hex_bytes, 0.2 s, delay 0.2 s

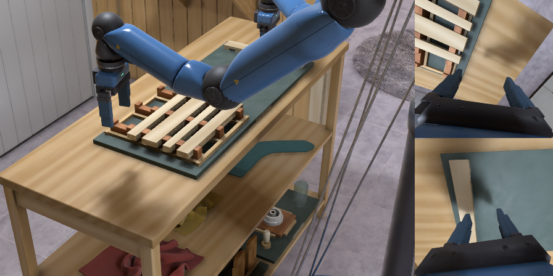R 193 914 1987, 0 100 -1, -38 -1 -92, 56. L -233 822 1399, 0 100 0, -30 0 -96, 94. Base. Camera 999, 0 54 84, 100 1 0

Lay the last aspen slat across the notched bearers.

7F778589B7FD7FC84E66B800800800800800800000800800800
